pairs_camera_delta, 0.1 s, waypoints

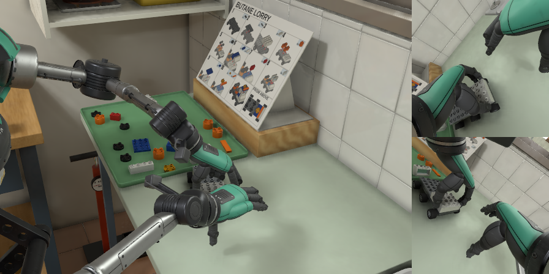R 55 173 932, 21 64 74, 68 -63 36, 96, tips 15 -12 123, 21 106 124, 4 106 125, -13 107 122, -28 104 102. L 22 135 1031, -3 87 50, -99 5 -14, 57, tips 15 -7 124, 24 -80 125, 6 -80 124, -10 -43 56, -22 -42 51. Base. Camera 674, 1 -87 -49

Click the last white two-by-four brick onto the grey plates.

R: position x=+1 y=+0 z=+1 rotation rx=+0.0 ry=-0.1 rz=+0.1 ring ring_x=+0 ring_y=+0 ring_z=+0 | L: position x=-1 y=+10 z=+7 rotation rx=+0.0 ry=-0.3 rz=+0.3 grip=-15 thumb thumb_x=+4 thumb_y=-36 thumb_z=-7 index index_x=-2 index_y=+17 index_z=-3 middle middle_x=-1 middle_y=+17 middle_z=-4 ring ring_x=+0 ring_y=+0 ring_z=+0 little little_x=+0 little_y=+0 little_z=+0 | base forward=+0 left=+0 turn_left=+0.0
